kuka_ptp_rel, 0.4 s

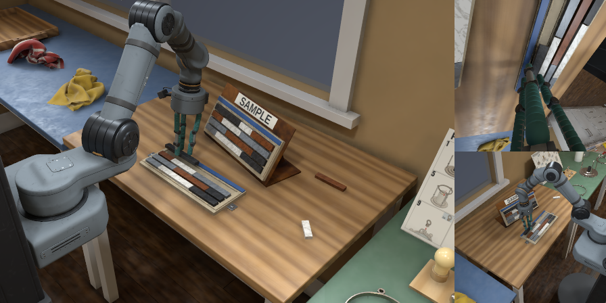R joints 8 -25 35 105 -11 57 28, 520 91 47, -17 1 -99, -49 -87 7, 29. Torso joints 742. Base. Camera -255 -853 875, 59 57 -57, 70 -71 1

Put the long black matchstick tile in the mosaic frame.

PTP_REL {A1 0.14, A2 -0.03, A3 -0.08, A4 0.42, A5 0.12, A6 -0.39, A7 -0.01}
GRIP(19.4)
